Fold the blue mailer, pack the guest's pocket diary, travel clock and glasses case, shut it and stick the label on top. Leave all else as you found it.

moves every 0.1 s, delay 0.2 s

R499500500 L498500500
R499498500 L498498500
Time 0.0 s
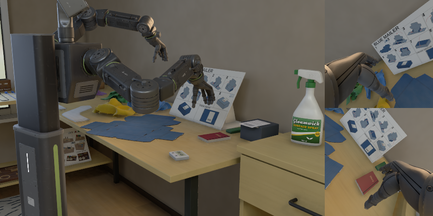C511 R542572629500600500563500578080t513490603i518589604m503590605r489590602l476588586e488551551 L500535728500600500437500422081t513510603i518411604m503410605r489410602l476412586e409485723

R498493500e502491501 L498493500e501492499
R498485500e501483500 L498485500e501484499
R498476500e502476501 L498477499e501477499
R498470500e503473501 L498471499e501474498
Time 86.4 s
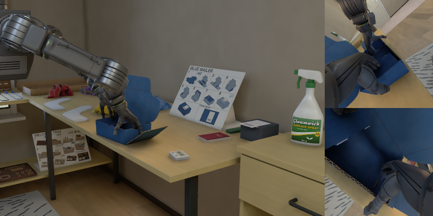C511 R465606627493594466576527559080t511481599i518596600m507599600r487593601l476590584e460535556 L440596667506600495432508573052t513493604i518428606m504429605r489428602l477429593e369507700

L505513495500501500500t500495500i500504500m500504501r500505500l499498498
L500513499i500504500m500504501r500505500
L498513502t500496500i500505500m500499501r500505500l500494498
L497513502501500501500t500501500i500505500r500505500
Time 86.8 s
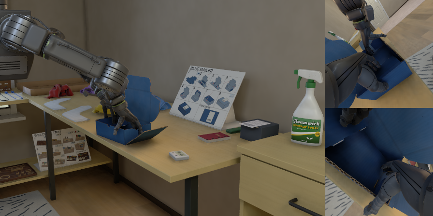C511 R465606627493594466576527559080t511481599i518596600m507599600r487593601l476590584e460535556 L443600665505600495433507573042t513488604i518433606m504434605r489434602l477430592e372511698

L497512502i500503500r500505500
L496511503502500501500t500493499i500504499m500504499l500502500
L496509503r500501500l500502501
L496508504501500501500t500492499i500503499
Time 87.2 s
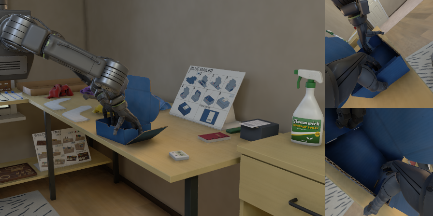C511 R465606627493594466576527559080t511481599i518596600m507599600r487593601l476590584e460535556 L442604666504600496433506574040t513487604i518437605m504433606r489439602l477425591e372514697

L496507504502500501500t500495500i500504500m500503500
L496507504502500502500l500499500
L496506503502500502500t500497500i500504500m500503500
L497505503502500502500t500496500i500505500m500503500
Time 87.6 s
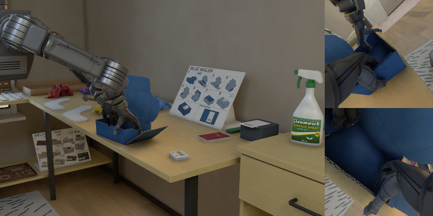C511 R465606627493594466576527559080t512481599i518596600m507599600r487593601l476590584e460535556 L441606667503600498433504574028t513479604i518439605m504438605r489439602l477426592e372514697

L497504502502500502500t500495499i500506499m500504500
L497504502t500494499i500507499r500501500
L498505502t501494498i500508498m500505499
L498505502t501493498i499508499
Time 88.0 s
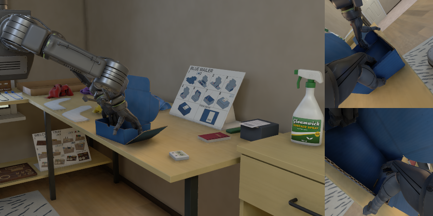C511 R465606627493594466576527559080t513481599i518596600m507599600r487593601l476590584e460535557 L440607668501600499432501574023t513475604i518440605m504439605r489439602l477425592e373513696

Lt501492498i499509499m500505499r500501500
Lt501491497i499510498
Lt501490497m500505499r500502500
Lt501489497i500511498m500506499
Lt501488496i500511497
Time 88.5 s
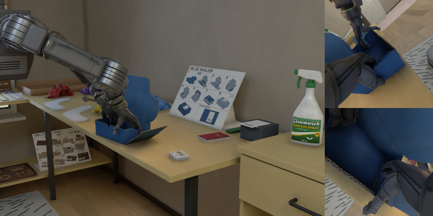C511 R465606627493594466576527559080t513481599i518596600m507599600r487593601l476590584e460535557 L440607668501600499433501574022t513474603i517440605m504440605r489440602l477425592e373514696

Lt501487496r500502500
Lt501486495i499512497m500506498r500502500
Lt501485495r500503499
hold
Lt502483494i500513497m500507499
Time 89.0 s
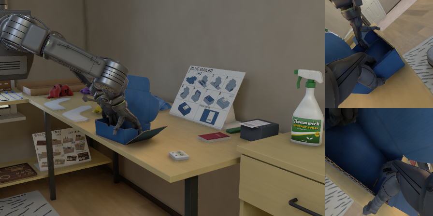C511 R465606627493594466576527559080t513481599i518596600m507599600r487593601l476590584e460535557 L440607668501600499433501574020t513474603i518441605m504441605r489441602l477425592e373514696

Lt502482493i500514496
hold
Lt502480492i499515496m500508498l500501500
hold
Lt502478491i499516496
hold
Lt502476489i500517495m500509497r501503499l500501500
hold
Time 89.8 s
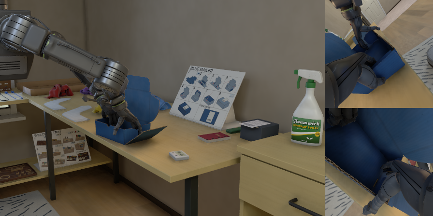C511 R465606627493594466576527559080t513481599i518596600m507599600r487593601l476590584e460535557 L440607668501600499433501574020t513473603i517441605m504441605r489441602l477426592e373514696

hold
hold
Li499518495l500501500
hold
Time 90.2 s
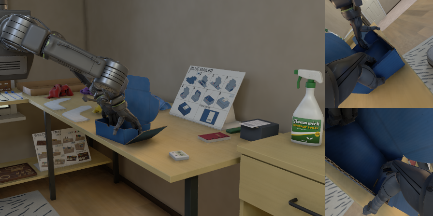C511 R465606627493594466576527559080t513481599i518596600m507599600r487593601l476590584e460535557 L440607668501600499433501574019t513473603i518442605m503441604r490442601l477428592e373514696

hold
L498502501
L498500501
L497498502
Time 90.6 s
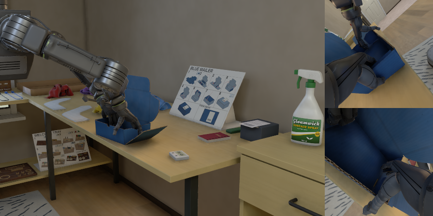C511 R465606627493594466576527559080t513481599i518596600m507599600r487593601l476590584e460535557 L440607668501600499433501574019t513473603i518442605m503441604r490442601l477429592e373514696

L498496502
L498496501t503475489i499518494m500510497r500502500l500501500
L498498501501500500500
hold
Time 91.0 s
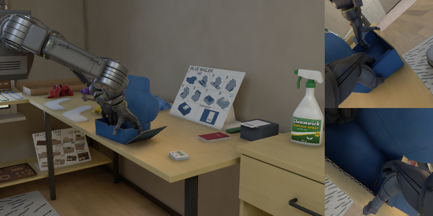C511 R465606627493594466576527559080t512481599i518596600m508599600r487593601l476590584e460535556 L440607668500600499432501574014t513471602i518444605m503444604r490443601l477429592e373513697

Lt503477489i499516494m501508498r500502500l500501500
hold
Lt503481490i499515494m500507498
hold
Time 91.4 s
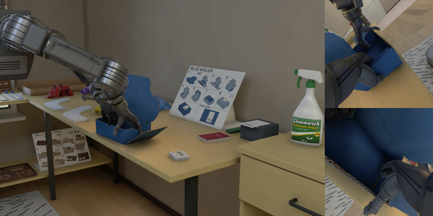C511 R465606627493594466576527559080t511481599i518596600m508599600r487593601l476590584e461535556 L439606669500600500432500574004t513465601i518449604m504448603r490445601l477430592e373512697

Lt503480490i499516494m500508497r500502500l500501500
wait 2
L500502499
L500504499
L499505499
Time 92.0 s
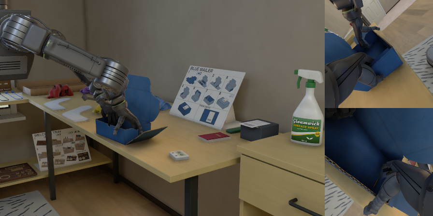C511 R465606627493594466576527559080t511481599i518596600m508599600r487593601l476590584e461535556 L439606669500600500432500574004t513466602i518450604m504449604r490448601l477431592e373512697

L499506499t503478489i499516494m500508497r500502500l500501500
L499505499
L499506500
L499506500
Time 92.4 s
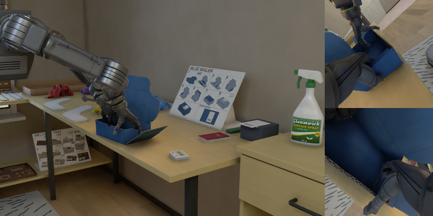C511 R465606627493594466576527559080t512481599i518596600m507599600r487593601l476590584e460535556 L439607669501600500432500574004t513466602i518450605m503450604r490449601l477432592e373513697

hold
hold
L498507500493500495500t501488495i499508497m500504498
L497509502488500490500t499500500i500501500m500501500r500500501
L496510504486500488500t500501500i500499500m500499500r500499500l500499500
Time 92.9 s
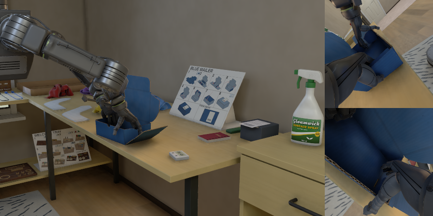C511 R465606627493594466576527559080t512481599i518596600m507599600r487593601l476590584e460535557 L439607669501600500433501574004t513467602i518451605m503450604r490449601l477432592e372515697

L495510505489499490500t500501500i500498500m500498500r500498500l500498500
L495507505493499493500t501502500i500498500m500498500r500497499l500497500
L495504504497499497500t500502500i500498500m500497500r500497500l500497500
L496503503501500501500t500511501i500490500m500491501r500491500l500492499
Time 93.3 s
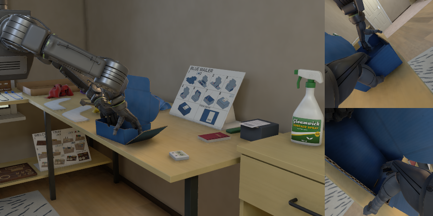C511 R465606627493594466576527559080t512481599i518596600m507599600r487593601l476590584e460535556 L439610669514598485434520572008t512469602i518448605m503448604r490447601l477431592e362527698

L497503503504500504500t500515501i500487500m500490501r500491501l500491498
L498503502505500505500t500513502i500490500l501493498
L498502502505499505500i500496500r500496501l501496498
L498502501504499504500t500505501
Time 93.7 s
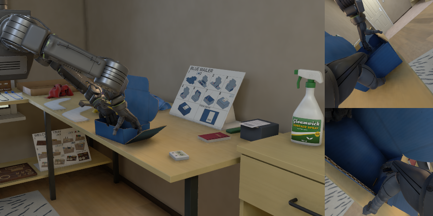C511 R465606627493594466576527559080t513481599i518596600m508599600r487593601l476590584e460535557 L438610670513598487434518573029t513479603i518438605m503439605r490439602l477421590e363525699

Lt500505500
Lt500504500
Ll499499499
hold
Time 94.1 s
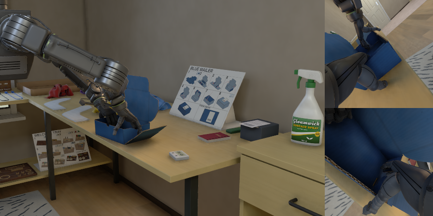C511 R465606627493594466576527559080t513481599i518596600m508599600r487593601l476590584e460535557 L438610671509599492433512573036t513485604i518436605m503437605r490436603l478420589e365522699

Rt499501500 Lt500499500i500502500m500502500r500503500l499500500
Rr502501499l500502499 L499501498502500503500t500496500i500504500m500505500r500506500
Rt499500500i500501500m496499501r502503498l500504497 L500498497504499505500i500504500l499500500
Rt500499500l500505496 L502496496506499506500t500496500i500504500m500505500r500506500
Rr502504497 L502495496506499506500t500497500i500504500m500505500r500506500
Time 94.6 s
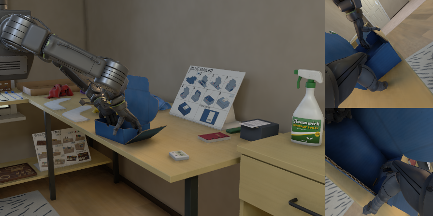C511 R465606627493594466576527559080t513482599i518596600m508599600r487593601l476590584e460535557 L438610671508599493433511573034t513485604i518438605m503439605r490439603l477421590e365521699

Rt499500500m495498501r503505497 L502496497505500504500t500497500i500504500m500505500r500506500
Rr503505496 Lt500497500i500504500m500505500r500506500
Rm494497501r504505497 L499500499501500501500t500496500i500504500m500505500r500506500
R499501500501500500500t501500500m493496501 Lt500496500i500504500m500505500r499504499
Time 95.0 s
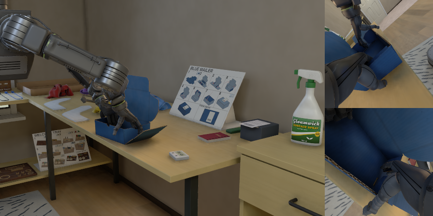C511 R465606627493594466576527559080t512481599i518598600m508601600r487597598l476595580e460535556 L438608670501600500432501573023t513481604i518443605m503446605r490447603l477423591e372514697

R499500501508503503500m494495501r505503498e505494492 Lt500496500i500504500m500505500r500500499
R499500501515505504500i500500499 Lt500496500i500504500
R501496501521505497500m494495501r505501499 Lt500496500i500504500m501499500
R502492501524503486500m493496501e499504472 Lt500496500i500504500
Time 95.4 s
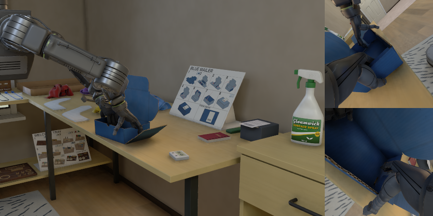C511 R464606628491596472577525559080t513481598i518597600m506600600r489600596l476595580e461534553 L438608670500600500432500573014t513476604i518448605m503451606r490450602l477422591e372514697

R502488501525501478500m494497501r503500500e494511472 Lt500496500i500504500
R500487501525500474500r503499501 L499501500t500496500i499500500
R500485501525500473500m495501500r503498501 Lt500499500i500501500m500499501l500501500
R500481500523500474500m495504499r503498501 Lt501488495i499507497m500503499r500501500
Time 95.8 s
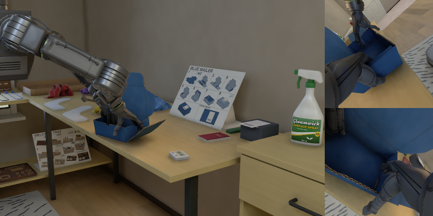C511 R465603629501600497580501560080t513480598i518597599m504594601r490601595l476595580e461536546 L438608670500600500432500573009t513473605i518451606m504451605r490449602l477422591e372514697

R499469499517500481500t499501500m496506498r503498501 Lt502477489i499514494m500506497r500502499l500501501
R501458497510498488500m496507497r503498501e505488485 Lt504470484i499518491m500509496r500504499l500502501
R508456488505489494500m496507497r503497502e512470471 Lt504473486i499518492
R515461480502479497500m495508497r503496502
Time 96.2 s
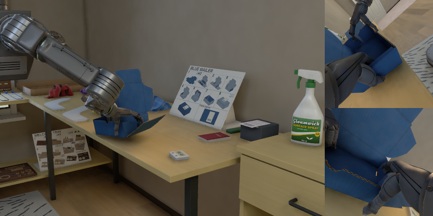C511 R466594630530592524574461555080t513481599i518598599m503593602r489601596l476595580e458540536 L438608670500600500432500573005t513469603i517452605m504451604r490450601l477425592e372514697

R519471474500473498500m497507497 Li499518492r500502499
R519480474499474499500m501501500r499499500 Lt501474486r500503499
R512489481500482500500t501499500m502498501
R506495491500491500500m502497501
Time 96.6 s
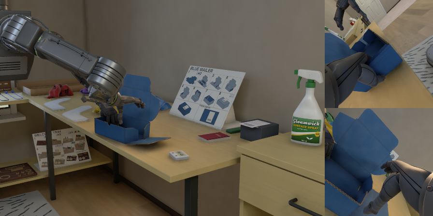C511 R471582625528590532560457568080t512482598i518598599m500600599r491598598l476595580e461530525 L438608670500600500432500573004t515468603i522452605m503452604r490451601l477426592e372514697

R501499498m502498501
hold
hold
hold
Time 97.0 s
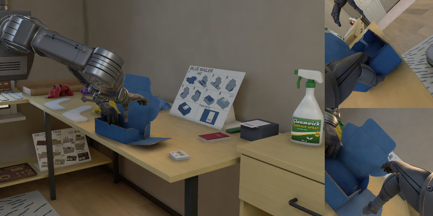C511 R474579621523591536548458577080t513480598i518598599m503598600r490598597l476595580e461523517 L438608670500600500432500573004t514468603i519452605m503452604r490451601l477427592e372514697

hold
L499500500t502475487i497519491m501509496
L498500500
hold
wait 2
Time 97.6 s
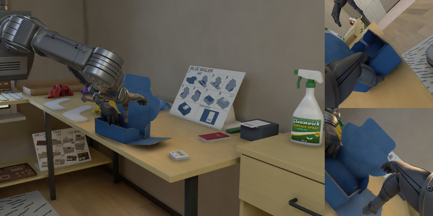C511 R474579621523591536548458577080t513480598i518598599m503598601r490598597l476595580e461523517 L438608670500600500432500573004t514468603i520452605m504452605r490452601l477427592e372514697

R512509503501500503500t500506503i500497502m500494503r500495503l500494505
R526518506502500505500t500511506i500491506m500489505r500489505l501490507
R537527509503500507500t500511505i500490506m500488504r500488504l501490507
R538531510503501508500t500509503i500488504m500489502r500489502l501491505
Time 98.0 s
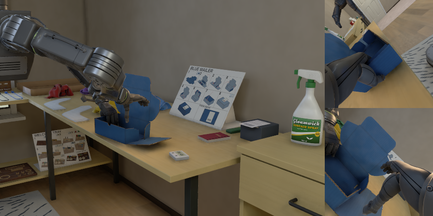C511 R478582622520591536549459576080t513485601i518595601m503593603r490594600l476591584e461524518 L438608670500600500432500573003t514468603i520452605m504452605r490452601l477427592e372514697

R526535508502501506500t500511502i500487502m500489501r500489501l500493503e501514519 Lt500475488r501504499
R512536505i500490501m500488501r500487500l500494503
R499536503t500504500i500489500m500488500r500488500l500498501
R492534503i500488500m500488500r500489500l500496502
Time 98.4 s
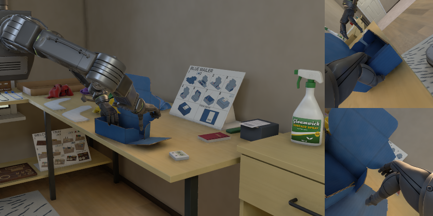C511 R488594625513591538553461575068t513498605i518579605m503579606r490578602l477580589e461530524 L438608670500600500432500573004t514468603i520452605m504452604r490452601l477427592e372514697

R482525505499501499500t500505500i500489500m500495500r500495500l500490502
R474514509497501498500t500511500i500496500m500495500r500495500l500489501
R470505516496502497500t500512500i500497500l500495500
R471501521495502497500t500504500m500499500l500497500e505501522
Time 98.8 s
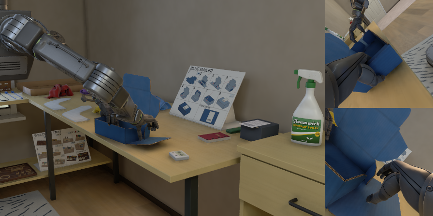C511 R483603627514592537553461575052t513503605i518567606m503569606r490569602l477571592e458537527 L438608670500600500432500573004t514468604i520452605m504452604r490452602l477427592e372514697

R477500528495502498500t500506500i500493499m500496499e507500530
R484499531495502498500t501517497i500488498m500493498e507499534
R492500531496502498500t501522496i500488498m500493498
R497500528496501498500t501516497i500495499m500496499
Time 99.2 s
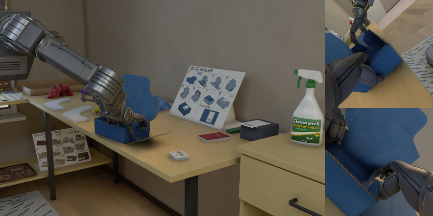C511 R475603636518593532554464576036t512514604i518561605m503564605r490566602l477568592e459539536 L438608670500600500432500573004t514469604i520453605m504453604r490453601l477427592e372514697

R500500518t500503500i500503501m500501501
R500500508t500493502i500507501m500504501
Rt500489502i500507501
hold
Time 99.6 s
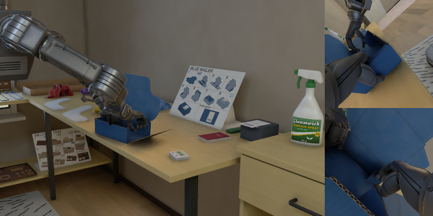C511 R474603643520594528554466577021t513526603i518558605m503561604r490566602l477568592e459539544 L438608670500600500432500573004t514469604i520452605m504453604r490453601l477427592e372514697

hold
Rt500497501i500502501m500502501
Rt500497501
R499498499i500502500
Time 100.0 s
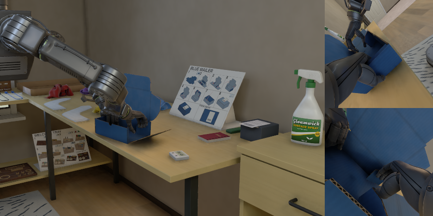C511 R474603643520594528554466577032t513518604i518562605m503563605r490566602l477568592e459539544 L438608670500600500432500573004t514469604i520452605m504453604r490453601l477427592e372514697

R498487495t500498500
R496474490501500500500t500498500 Lt500475487i497519490m500507496r500503498
R496464483502498500500i500501500m500501500e510476477
R497460476502496500500t500497500i500502500m500501500e510471469
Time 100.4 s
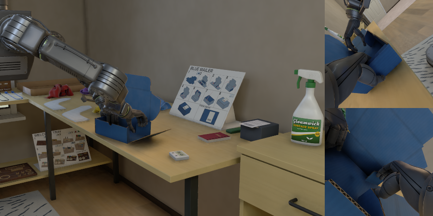C511 R474598642520594528554465577036t513516604i518564605m503565605r490566602l477568592e460537542 L438608670500600500432500573004t514469604i519452605m504453604r490453601l477427592e372514697

R503464462503491499500e506467454
R506474459503489498500
R505487471
R502496487501496500500
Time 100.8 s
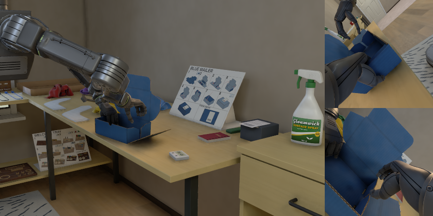C511 R475585631518593533547462580039t513513604i518565605m503565605r490566602l477568592e463527527 L438608670500600500432500573003t513468603i517452605m504453604r490453601l477427592e372514697

hold
hold
hold
R501499495500498500500 L500501500
